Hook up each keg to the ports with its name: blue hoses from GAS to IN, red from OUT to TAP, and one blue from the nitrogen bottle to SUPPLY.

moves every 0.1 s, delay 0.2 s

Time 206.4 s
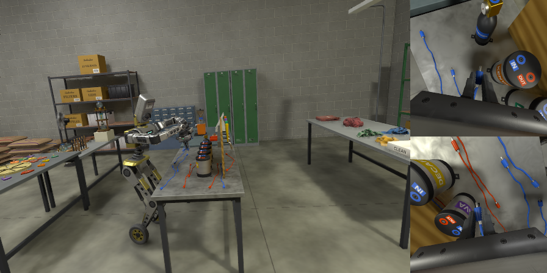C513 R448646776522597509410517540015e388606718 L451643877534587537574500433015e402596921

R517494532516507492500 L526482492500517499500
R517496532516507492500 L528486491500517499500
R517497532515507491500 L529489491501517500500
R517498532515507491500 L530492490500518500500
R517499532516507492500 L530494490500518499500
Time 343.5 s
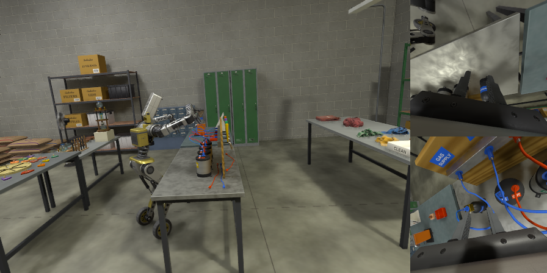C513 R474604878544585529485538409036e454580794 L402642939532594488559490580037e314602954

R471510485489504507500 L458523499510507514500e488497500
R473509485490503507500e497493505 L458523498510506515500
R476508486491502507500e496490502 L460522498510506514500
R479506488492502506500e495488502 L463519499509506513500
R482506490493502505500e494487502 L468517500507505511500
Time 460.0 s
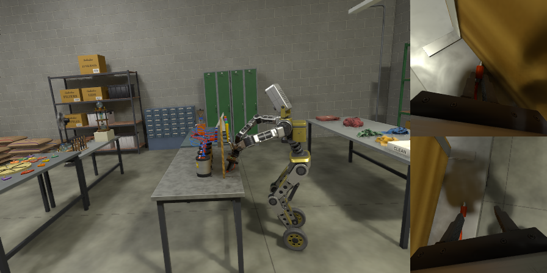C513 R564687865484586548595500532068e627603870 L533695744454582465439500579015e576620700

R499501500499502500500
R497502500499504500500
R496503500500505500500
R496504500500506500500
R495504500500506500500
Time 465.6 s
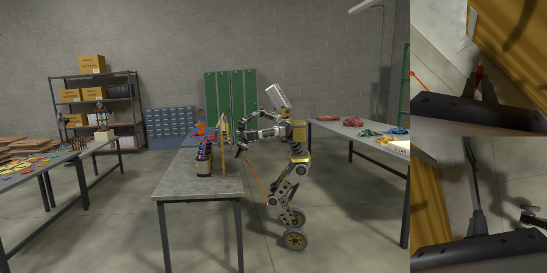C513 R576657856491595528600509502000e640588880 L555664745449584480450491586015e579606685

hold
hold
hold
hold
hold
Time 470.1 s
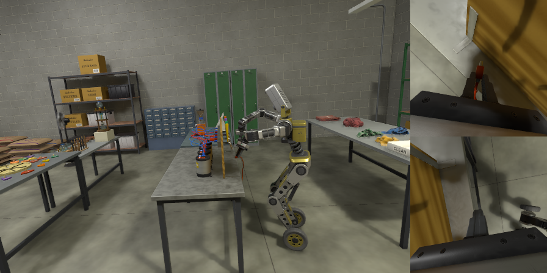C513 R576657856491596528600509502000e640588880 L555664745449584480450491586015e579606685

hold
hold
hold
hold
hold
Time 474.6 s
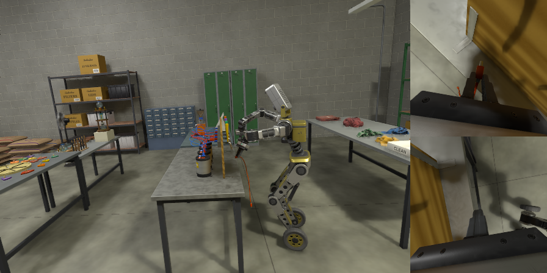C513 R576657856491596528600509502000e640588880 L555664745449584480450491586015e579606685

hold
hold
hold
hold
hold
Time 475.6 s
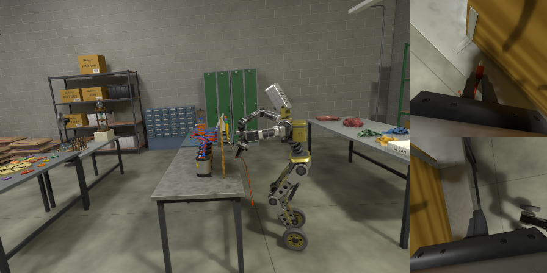C513 R576657856491596528600509502000e640588880 L555664745449584480450491586015e579606685

hold
hold
hold
hold
hold
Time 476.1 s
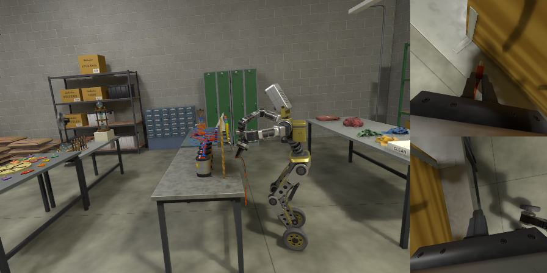C513 R576657856491596528600509502000e640588880 L555664745449584480450491586015e579606685

hold
hold
hold
hold
hold
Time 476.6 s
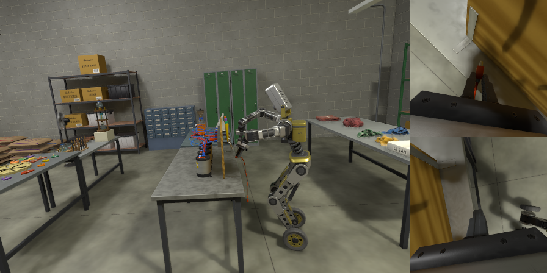C513 R576657856491596528600509502000e640588880 L555664745449584480450491586015e579606685

hold
hold
hold
hold
hold
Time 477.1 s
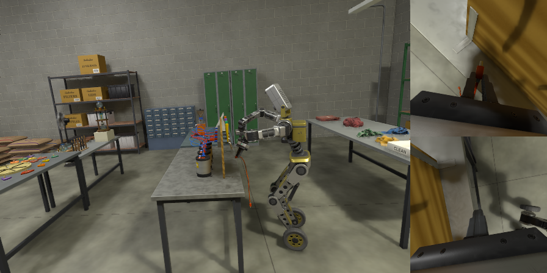C513 R576657856491596528600509502000e640588880 L555664745449584480450491586015e579606685

hold
hold
hold
hold
hold
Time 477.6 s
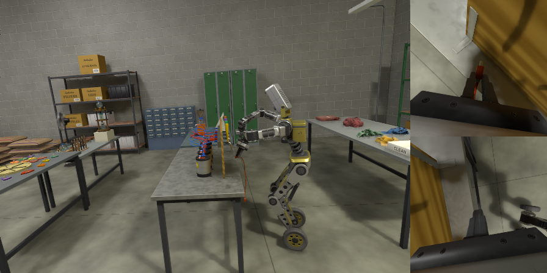C513 R576657856491596528600509502000e640588880 L555664745449584480450491586015e579606685

hold
hold
hold
hold
R503500501500500500536 L503493503
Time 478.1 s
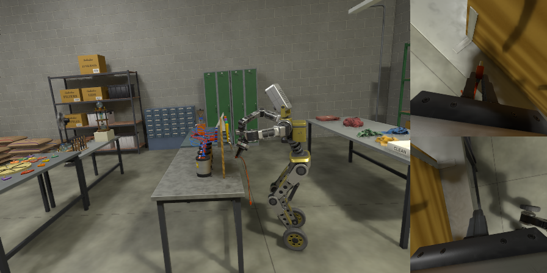C513 R576657856491596528600509502000e640588880 L555664745449584480450491586015e579606685

R505500502501499500500 L507486506
R508500503 L511479510
R510501503502499500500 L513474512
R512501505502499499500 L517468515e495474517
R514500506502499499500 L520464517499500499500e497458523
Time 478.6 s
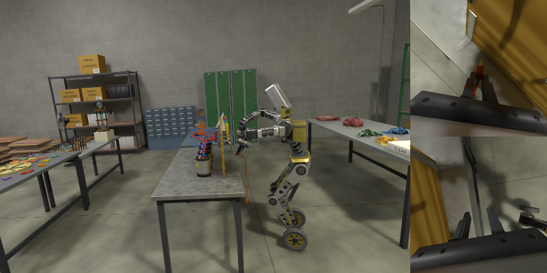C513 R579657857491595529600509503036e642588881 L558657748449584480450490586015e578604687

R517500506503498499500 L522461519e502448525
R519501507504498499500 L523459520499500498500e508446526
R521501508504498499500 L524458520e514446525
R523501508504497499500 L524459519499499498500e519448523
R525501509504497499500 L523458519499499498500e523453521
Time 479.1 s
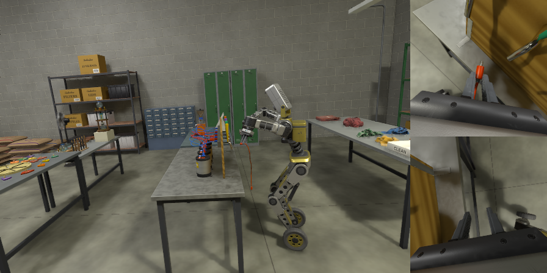C513 R589658861491593535600506508036e649588885 L571634760451584479450493586015e580576703

R526501510504497499500 L520457518499500498500e524461517
R525501509504498498500 L515454516499500498500e525466512
R523501508504498498500 L508451512499500498500e526469507
R522501508504498499500 L500450508499500498500e527472502
R520501507504498499500 L494451504e528475500
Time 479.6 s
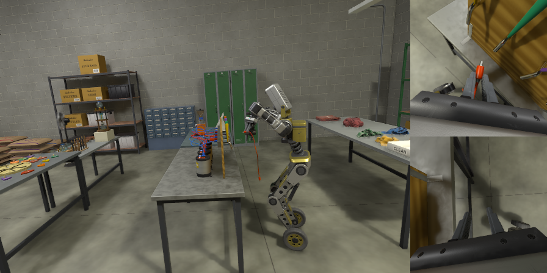C513 R603658867491590542599504513036e659588890 L580609769454586477449496586015e594554711

R518501506503498499500 L490450502499500499500e524480501
R516501506503498499500 L487450501499500499500e516487504
R514501506502498499500 L487454501499499499500e511491507
R512500504502499499500 L488458501499500499500e516489510
R510500503502499499500 L490463500e516490510
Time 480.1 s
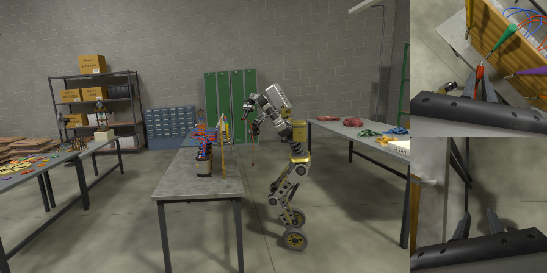C513 R613659870490588547598501518036e668590893 L575581770457587475449499586015e605544713

R509500503 L492468500500500500500
R506500503501499500500 L493477500
R504501502 L495484500
L497492500
R501500500 L499497500
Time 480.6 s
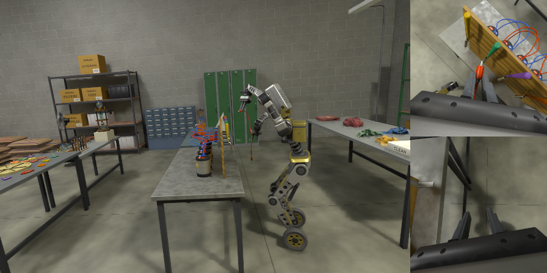C513 R617659872490587549598500519036e671591894 L571566770457587475449500586015e609541717

hold
hold
hold
hold
hold
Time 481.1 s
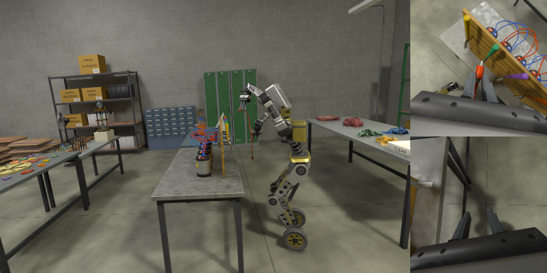C513 R617659872490587549598500519036e672591894 L571565770457587475449500586015e610541718

B499500501
B495500507
B487500517
B479499529
R500499499 B471499539
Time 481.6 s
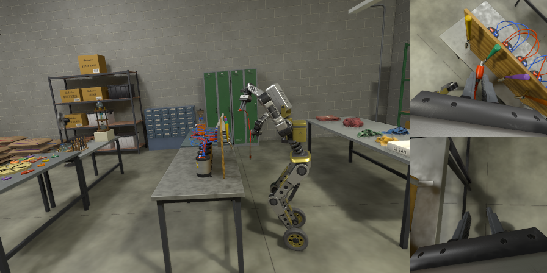C513 R617659870489587548598500521036e671591893 L573565767458587474447500585015e613541716

L501500499 B464499548
B458498556
B453497563
B449497569
R500500500 L501499500 B446496573
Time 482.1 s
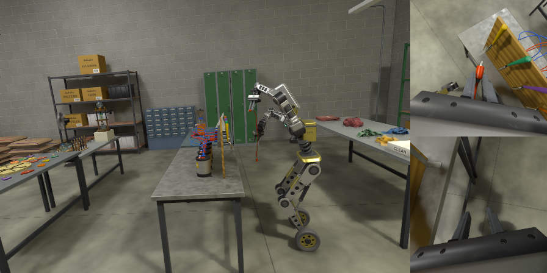C513 R618659851480587546592500540036e666591884 L595565742464587466431500573015e644541699

B444496576
R500500500 L501499500499499500500 B443496577
B444496577
L500500501500500500500 B445496575
B448496571
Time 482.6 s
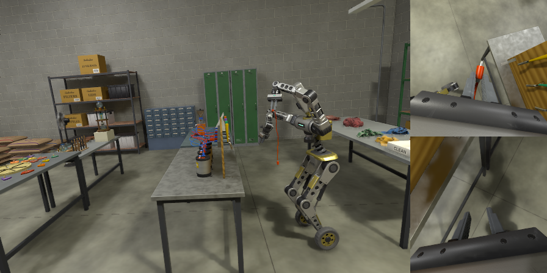C513 R624659827469587539578500562036e663591873 L631565715474587457414500552015e685541688

B452497565
B456498559
B462498552
B469498543
R500501501 L498500501 B476499533
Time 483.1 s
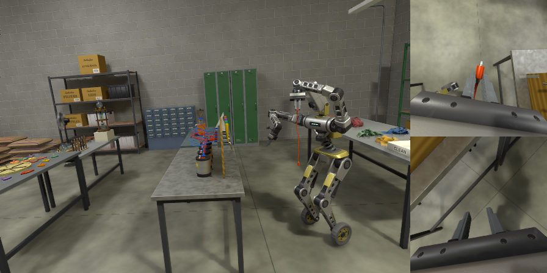C513 R637659806460587530560500580036e663591860 L672565700486587452404500528015e732541687

B483500523
B491500512
R499500501 B502500508
L498501501 B517500518
R499501499 L498501499 B532501536
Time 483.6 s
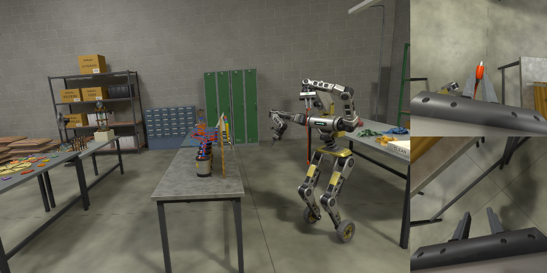C513 R643659799457587525552500586036e664591855 L688565697490587451402500519015e752541691

R499501497501500500500 B542502550
B546503555
B542502551
B531501538
B515501520
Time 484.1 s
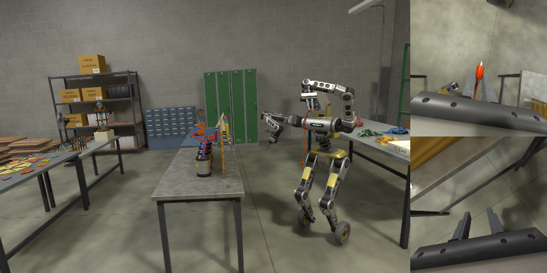C513 R622659765453586518536500593036e632591823 L683565672499587450400500501015e748541678

R501499502
B499500500
B500500501
L498501499 B503500503
R500500500 B505500505
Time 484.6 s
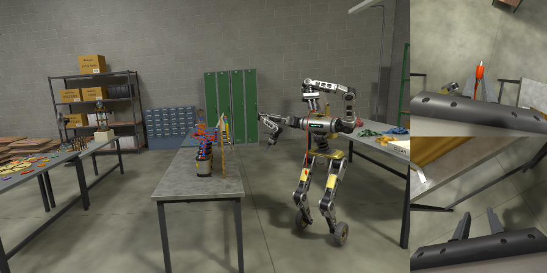C513 R619659758452586516532500595036e627591816 L684565668501586450400500498015e749541676

B506500507
B506500508
B507500508
B508500509
B508500510
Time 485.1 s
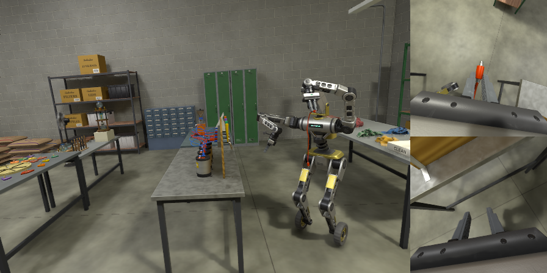C513 R616659753452586515530500595036e623591811 L684565664502587450400500495015e748541674

B509500511
B510500511
B510500511
B510500512
B510500513
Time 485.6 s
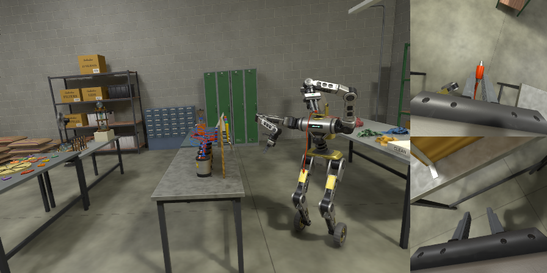C513 R613659745452586513526500597036e618591805 L684565659504587450400500491015e748541671

B510500513
B510500512
B510500512
B511500512
B510500512
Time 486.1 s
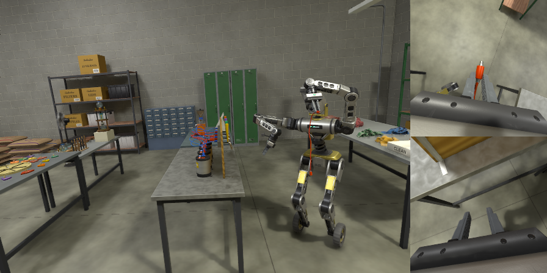C513 R609659734451586511521500598036e611591793 L685565652507587450401500486015e748541667

B510500512
B509500511
B508500510
B508500510
B507500509
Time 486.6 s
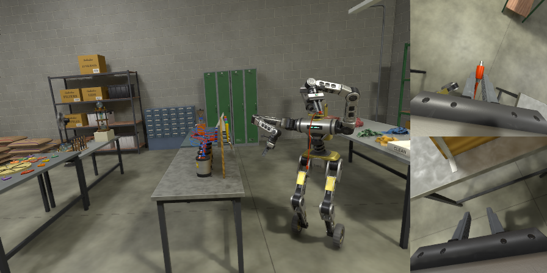C513 R607659726451586509517500599036e606591785 L685565646509587451402500482015e748541665

B506501508
B506501506
B505500505
B504499505
B503500504
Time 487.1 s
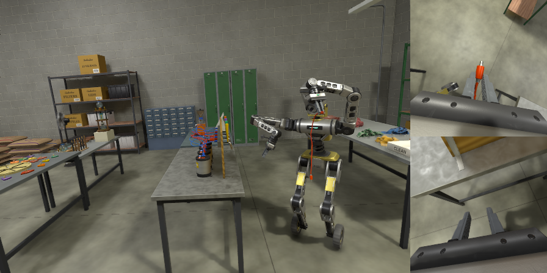C513 R605659719450586507514500599036e602591777 L686565642511587451402500479015e748541662

hold
hold
hold
B501500501
hold
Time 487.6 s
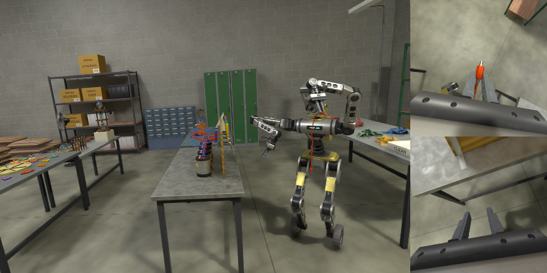C513 R605659717450586507513500599036e602591776 L686565641511587451402500478015e748541661

B501500502
B501500502
B502500502
B503500503
B503500503
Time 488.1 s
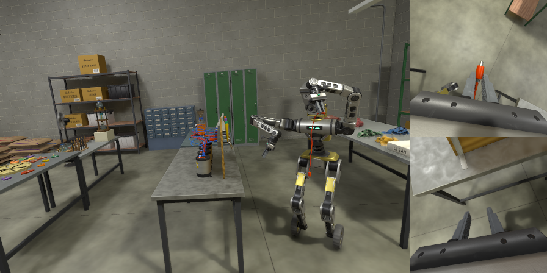C513 R605659716450586506513500599036e601591775 L687565641511587451403500478015e748541661

B503500503
B503500504
B503500505
B504500505
B504500504
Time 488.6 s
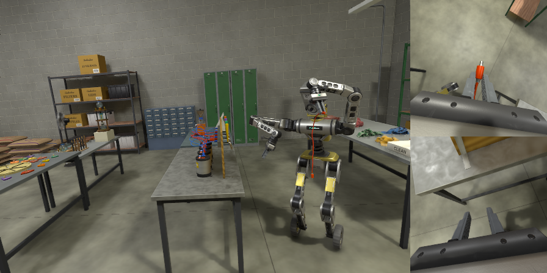C513 R604659713450586506511500599036e599591771 L687565638512587451403500476015e748541660

B504500505
B504500505
B505500506
B505500506
B505500506
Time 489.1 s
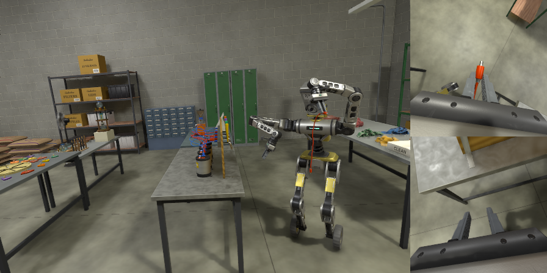C513 R603659709450586505509500600036e597591767 L688565636513587452403500474015e748541658

B505500506
B505500506
B505500506
B505500506
B505500506
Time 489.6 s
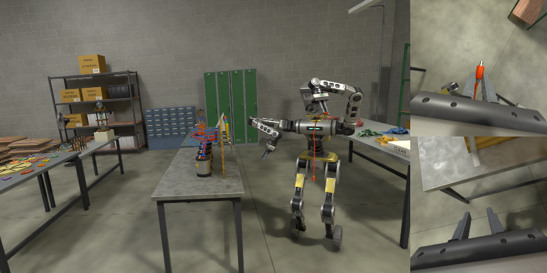C513 R602659704450586504507500600036e595591763 L688565633514587452404500472015e749541657

B506500507
B506500507
B505500506
B505500506
B505500506
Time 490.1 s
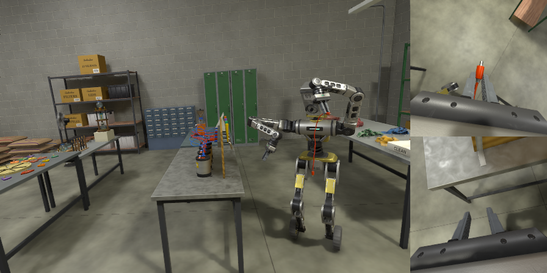C513 R601659698450586502504500600036e593591756 L689565629515587452405500470015e749541655

B505500506
B505500506
B505500506
B504500505
B504500505
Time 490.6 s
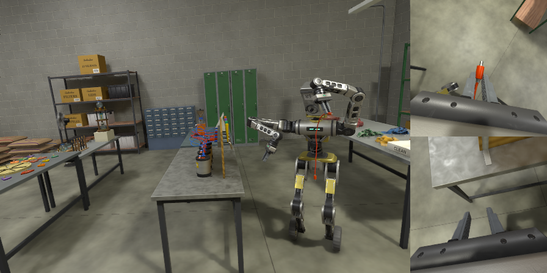C513 R600659693450586501502500600036e591591751 L690565626516587453405500467015e749541653

B504500505
B504500505
B504500504
B503500504
B503500504
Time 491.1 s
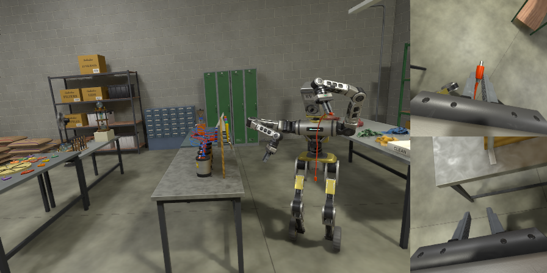C513 R600659689450586500500500600036e589591747 L691565624517587453406500466015e750541652

B503500503
B502500503
B502500502
B502500502
hold
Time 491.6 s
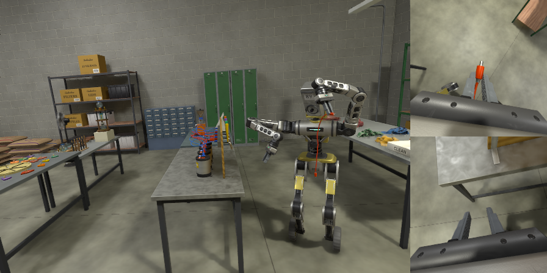C513 R600659686450586499499500600036e588591744 L691565622518587453406500465015e750541651

B501500501
hold
B501500502
B508500510
B521500526
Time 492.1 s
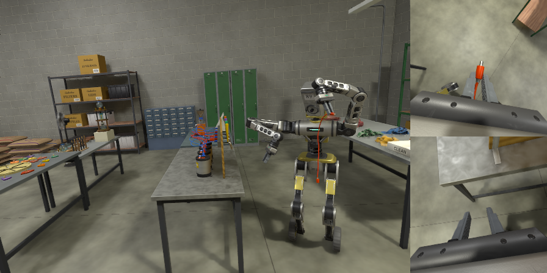C513 R600659685450586499499500600036e588591743 L692565622518587453407500464015e750541651

B536501543
R500501497 B545502553
L501501498 B547503555
B541502549
B530501536
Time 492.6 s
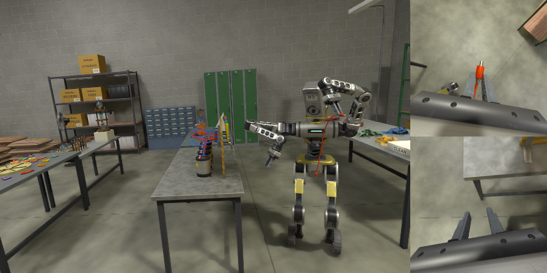C513 R599659654450586492485500599036e581591715 L699565604524587456413500452015e752541643

B514500517
R499499502 L499498503 B507500500
B511500491
B515500489
L499502496 B510500493
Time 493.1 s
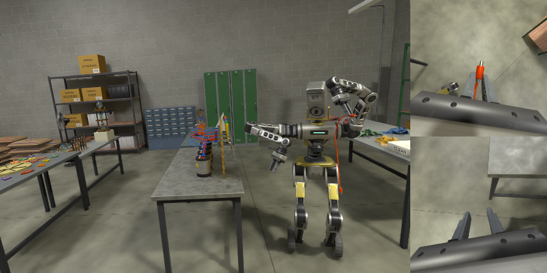C513 R600658634451586488477500597036e576591687 L703565593527586458416500445015e754541633

B504500498
hold
B502500499
B503500498
B505500498
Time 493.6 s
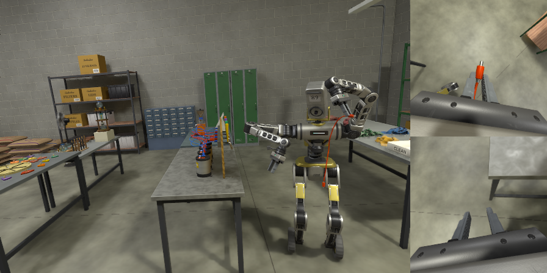C513 R598659633451586489478500598036e575591686 L701565589527587458416500446015e752541629

B506500497
B506500496
B507500496
B508500496
B508500495
